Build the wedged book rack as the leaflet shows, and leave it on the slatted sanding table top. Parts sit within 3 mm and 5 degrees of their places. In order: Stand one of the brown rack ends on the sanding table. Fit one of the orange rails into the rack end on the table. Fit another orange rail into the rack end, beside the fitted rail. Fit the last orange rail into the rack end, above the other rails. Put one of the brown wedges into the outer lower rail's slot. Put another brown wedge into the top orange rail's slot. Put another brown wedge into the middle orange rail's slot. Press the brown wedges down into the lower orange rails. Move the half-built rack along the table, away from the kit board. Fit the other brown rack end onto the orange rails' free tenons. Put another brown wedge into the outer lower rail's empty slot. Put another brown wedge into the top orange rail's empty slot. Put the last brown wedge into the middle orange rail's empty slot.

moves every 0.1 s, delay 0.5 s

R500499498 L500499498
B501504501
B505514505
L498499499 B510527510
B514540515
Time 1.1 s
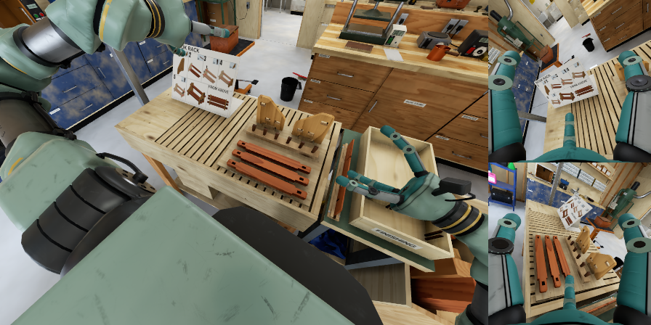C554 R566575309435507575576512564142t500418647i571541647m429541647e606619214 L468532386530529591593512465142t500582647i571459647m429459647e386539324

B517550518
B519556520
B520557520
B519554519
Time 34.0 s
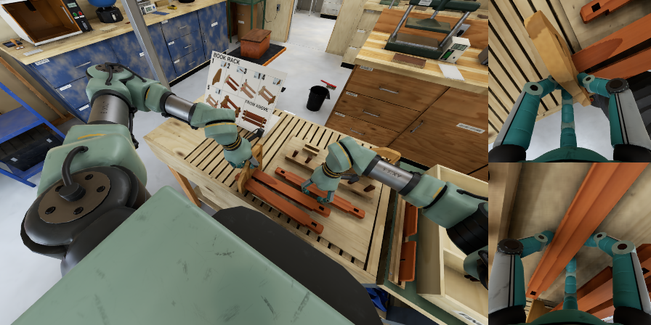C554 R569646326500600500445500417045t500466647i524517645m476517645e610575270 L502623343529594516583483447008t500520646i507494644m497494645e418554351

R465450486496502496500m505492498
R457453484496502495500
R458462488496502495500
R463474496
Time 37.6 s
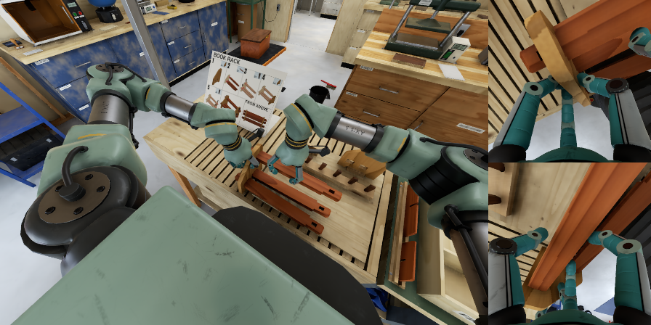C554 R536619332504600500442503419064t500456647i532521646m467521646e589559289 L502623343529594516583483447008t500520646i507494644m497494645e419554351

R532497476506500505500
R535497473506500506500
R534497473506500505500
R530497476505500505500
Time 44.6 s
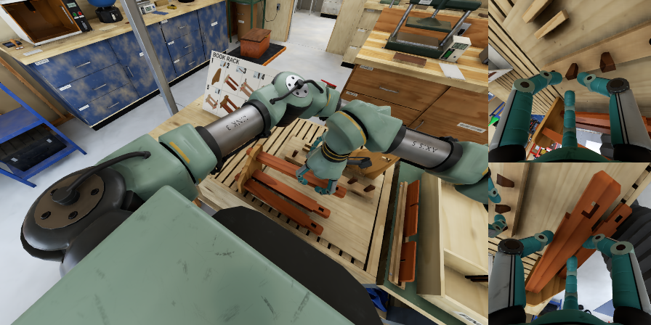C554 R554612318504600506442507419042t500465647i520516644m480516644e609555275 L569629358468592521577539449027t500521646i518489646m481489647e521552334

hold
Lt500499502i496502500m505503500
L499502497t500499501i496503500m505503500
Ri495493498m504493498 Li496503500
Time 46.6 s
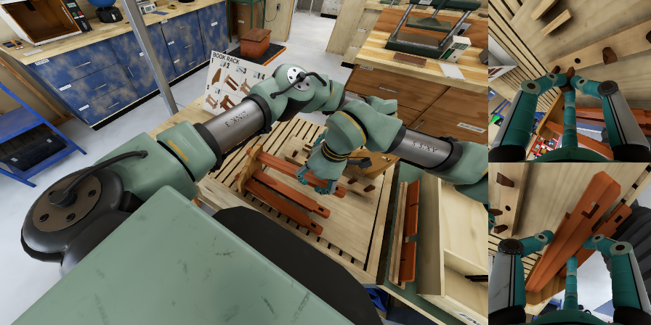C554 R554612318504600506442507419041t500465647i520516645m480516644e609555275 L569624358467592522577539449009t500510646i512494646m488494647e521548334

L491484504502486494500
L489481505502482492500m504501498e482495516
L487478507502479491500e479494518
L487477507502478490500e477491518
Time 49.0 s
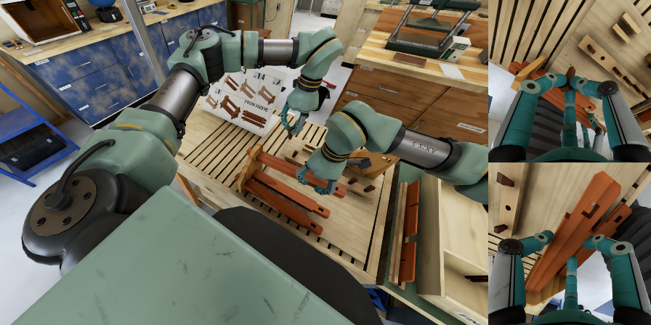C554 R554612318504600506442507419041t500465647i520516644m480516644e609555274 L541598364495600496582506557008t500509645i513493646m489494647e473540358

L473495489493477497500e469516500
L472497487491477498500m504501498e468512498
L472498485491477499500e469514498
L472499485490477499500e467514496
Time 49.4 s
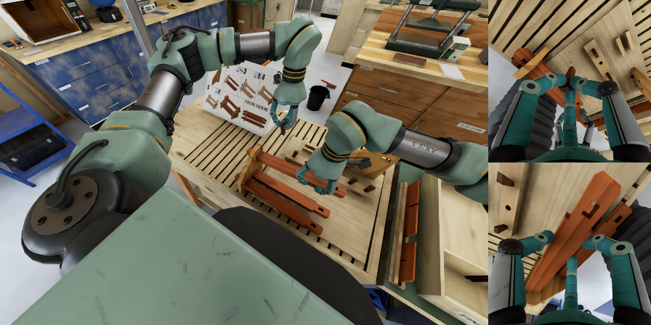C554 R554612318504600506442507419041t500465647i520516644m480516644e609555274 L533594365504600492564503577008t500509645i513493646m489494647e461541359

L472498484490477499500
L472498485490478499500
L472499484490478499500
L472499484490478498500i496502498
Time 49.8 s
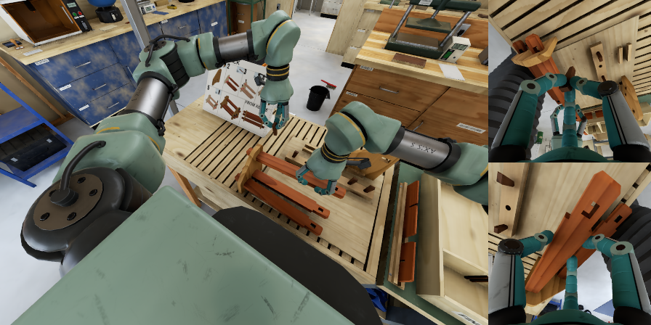C554 R554612318504600505442507419041t500465647i520516644m481516644e609555274 L525592362511599487543507590008t500509645i513493646m489494647e449546359

L473499484490477498500
L472499484490477498500
L472499484490477499500
L472499484491477499500
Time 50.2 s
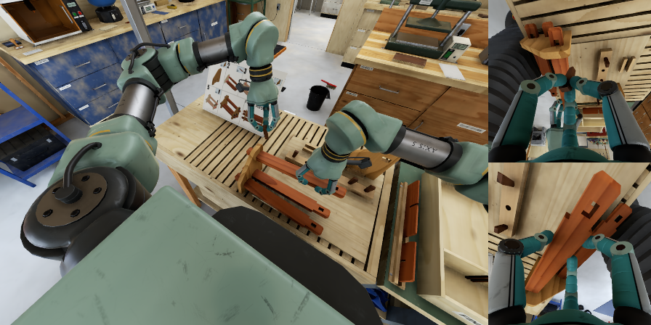C554 R554612318504600506442507419041t500465647i520516644m481516644e609555274 L516592358517597480518517597008t500509645i513493646m489494647e438550358

L472499484491478499500
L473500485490478499500
L474503487489478499500
Ri498491498m502492499 L475506490488478500500
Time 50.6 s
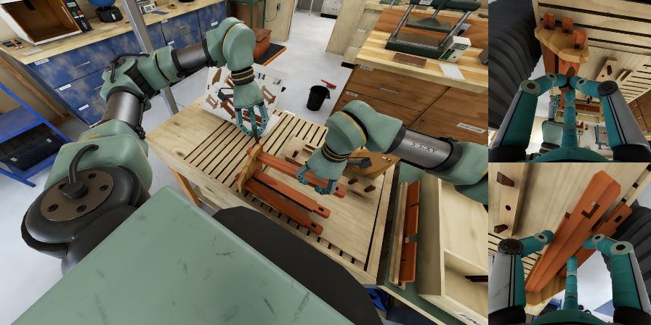C554 R554612318504600505442507419041t500465647i520516644m481516644e609555274 L507592353525594475494527596008t500509645i513494646m489494647e426554354

L477511493487479501500
L479514496487479502500
L480516497487480502500
L481518498487480502500i496501499
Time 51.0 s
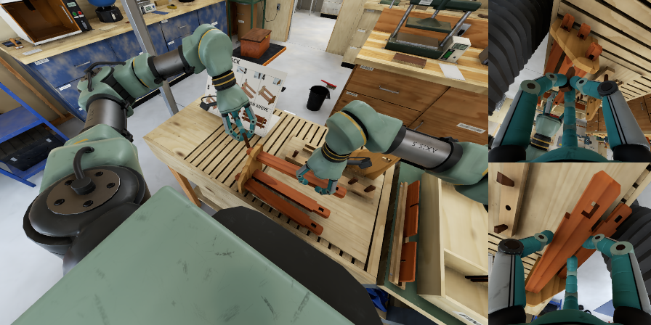C554 R554612318504600505442507419041t500465647i520516644m481516644e610555274 L498592348533590473471537588008t500509645i513494646m489494647e413556348

L482526498487481502500
L484536498489483502500
L490550497492488501500
L496558496
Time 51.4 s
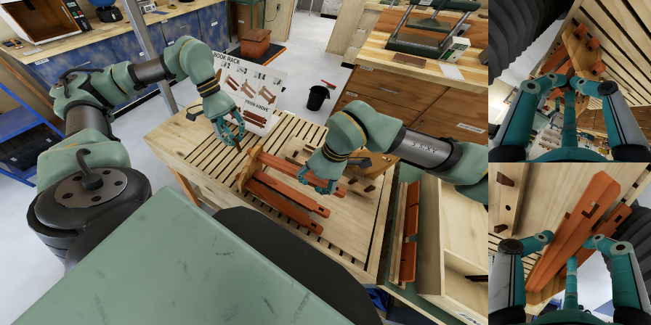C554 R554612318504600506442507419041t500465647i520516644m481516644e610555274 L491595346539587469451548573008t500509645i513494646m489494647e403556341

L504555493498497500500t500499500i496501498m503500499
L511544490
L517529486
L520517484i497500499
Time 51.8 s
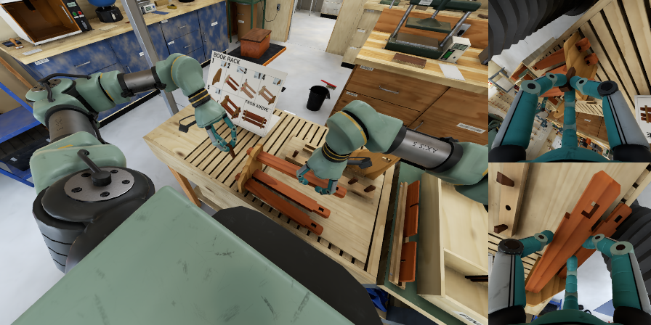C554 R554612318504600505442507419041t500465647i520516644m481516644e610555274 L485603346545583466437556553008t500509645i513494647m489494647e396556335

L516508486t500501500i498500499m502501499
hold
Li499500499m502500499
Lt500499500i497501499m504501498
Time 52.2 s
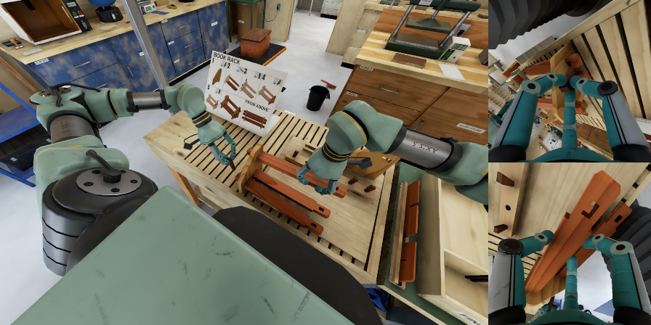C554 R554612318504600505442507419041t500465647i520516644m481516644e610555274 L486620344547581465434558547008t500509646i512494646m489494647e396560334

Li496502499m504502498
Li496502498m504502498
Lt500499499
Li497501499
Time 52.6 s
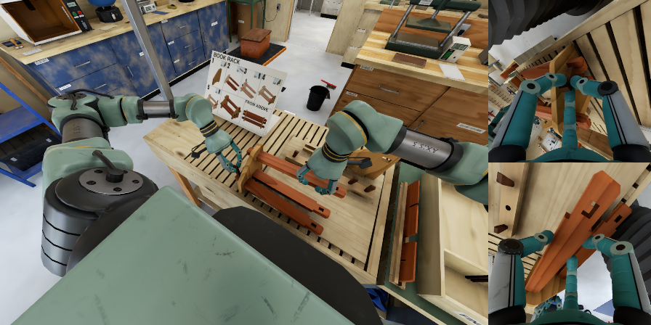C554 R554612318504600505442507419041t500465647i520516644m481516644e610555274 L491625341547581465433558547009t500510646i513493646m488494647e398564336

L502499499i498500499m503500499
Li496501499m504501499
Li496501498m504501498
L501498498
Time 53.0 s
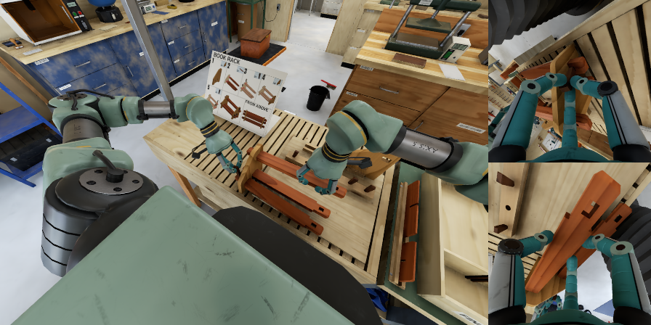C554 R554612318504600505442507419041t500465647i520516644m481516644e610555274 L491625340547581465433558547009t500510646i512494646m489494646e399564336

hold
hold
hold
L502498499500501501500
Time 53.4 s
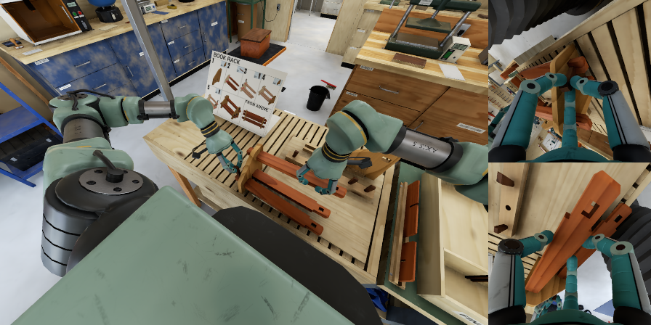C554 R554612318504600505442507419041t500465647i520516644m481516644e610555274 L491625341547581465433558547009t500510645i513494646m489494646e399564336

L503498500499502501500
L504500499
L504502498499501501500
L503503497
hold
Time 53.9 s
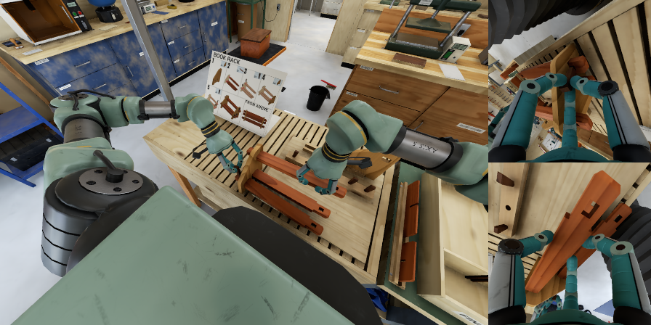C554 R554612318504600505442507419041t500465647i520516644m481516644e610555274 L491625340547581465433558547008t500510645i512494646m489494646e399564336

hold
hold
L500500498
L501502498
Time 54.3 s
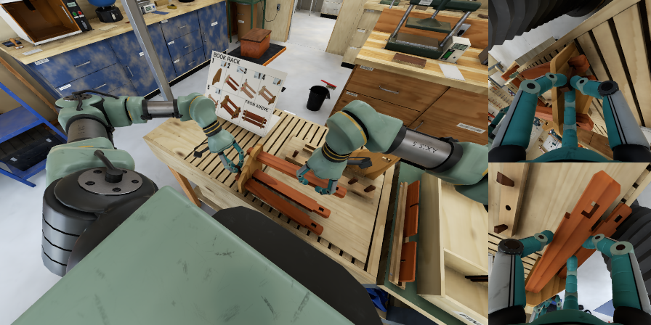C554 R554612318504600505442507419041t500465647i520516644m481516644e610555274 L492625341545581463434558547008t500510645i512494646m489494646e400565337

Ri498490498m502491498 L502504497501500501500
L502505497
hold
L501501498501500501500
hold
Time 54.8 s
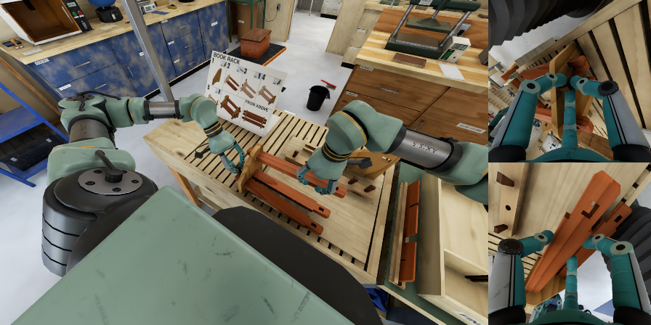C554 R554612318504600505442507419041t500465647i520516644m481516644e610555274 L493626340545582463433558547008t500510645i512494646m489494646e401566338

hold
hold
L502501497502500503500t500498499i494502497m506502497
L504502495504500506500t500494498i490504496m510505495
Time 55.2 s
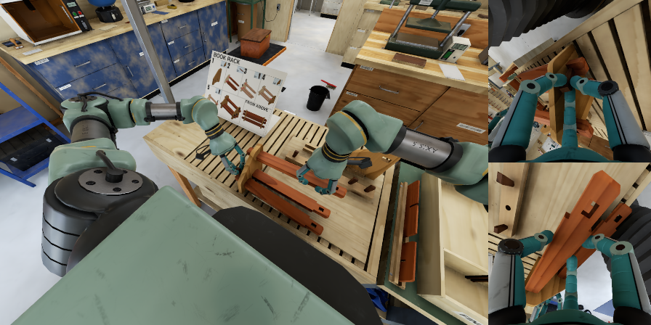C554 R554612318504600505442507419041t500465647i520516644m481516644e610555274 L493628340544582464433557547008t500510645i512494646m489494646e402567338

L506505494506500508500t500494497i489504495m511505494
L507506494507500508500
L506508495504500504500t500496498i491504496m509503496
L504510496500500499500t500498499i494502497m506502497
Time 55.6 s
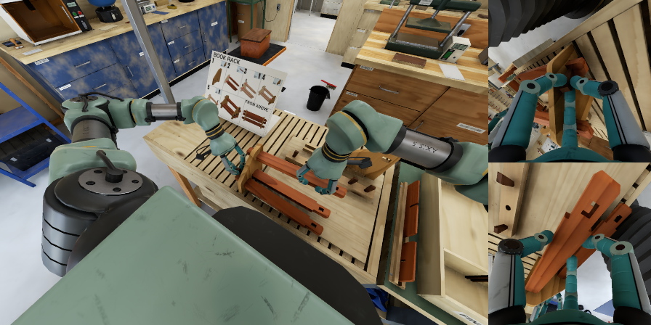C554 R554612318504600505442507419041t500465647i520516644m481516644e610555274 L493628340544583464433556548008t500510645i512494646m489494646e402567338

L501508497t500499500i498501499m502501499
L499505498t500502501i500499500m499499500
Lt500503501i501498500m498498500
L498499500t500501500i499499500m500499500
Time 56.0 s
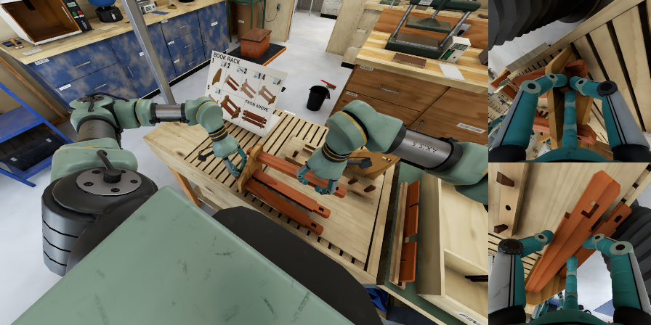C554 R554612318504600505442507419041t500465647i520516644m481516644e610555274 L494630339538587468429549550006t500508645i512494646m489495646e405568340

Lt500502500i500499500m500499500
Lt500504500i503498500m497498500
hold
Lm498499500
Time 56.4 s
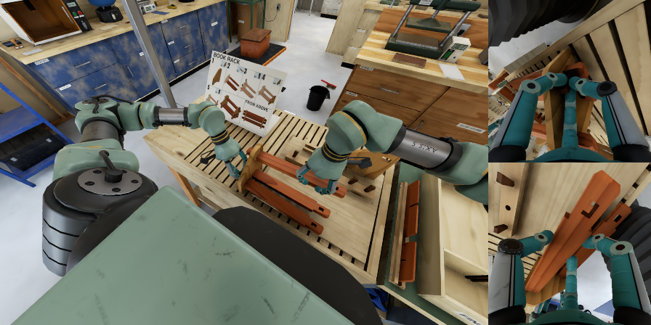C554 R554612318504600505442507419041t500465647i520516644m481516644e610555274 L495633339538587468429550550007t500508645i513494646m489495646e405570340

Lt500504500i500499500m499499500
L500497499t500504501
L497488500
L495476503t500505501i503498500m497497501
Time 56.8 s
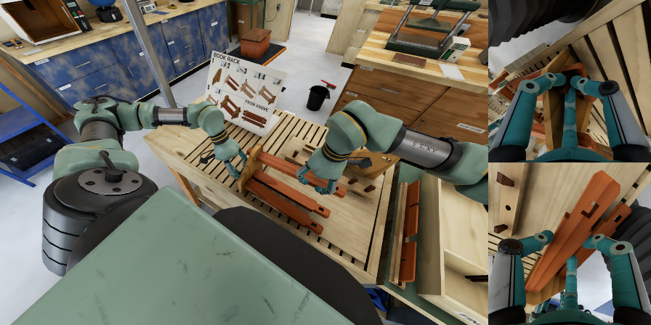C554 R554612318504600505442507419041t500465647i520516644m481516644e610555274 L495633339538587468429550550012t500511645i514492646m487493646e405570340

L498464507502503501500
L504455511505506502500
L514448515509511503500m498499500
L522443519512515505500t500501500e536482527
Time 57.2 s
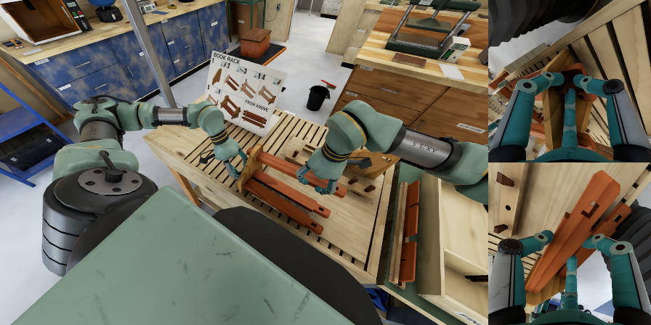C554 R554612318504600505442507419041t500465647i520516644m481516644e610555274 L495633339538587468429550550018t500516645i516491646m485492646e405570340

L530442521514518506500e548480532
L535445522514519506500
L540456523514519507500
L545467523513519507500
